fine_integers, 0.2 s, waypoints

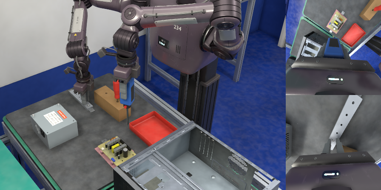R 352 -323 27, 0 1 -100, -92 -38 0, 17. L 468 81 358, 0 0 -100, -93 -38 0, 42. Base. Camera 1230 871 1183, -58 -54 -61, -69 72 2
35198,-32342,2732,-26060,17435,37,1681,46791,8143,35817,-26078,17514,2,4187,0,0,0

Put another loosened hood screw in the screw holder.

35547,-32386,5063,-25955,17612,-80,1631,46758,8152,35924,-26077,17512,-1,3187,-5,3,2
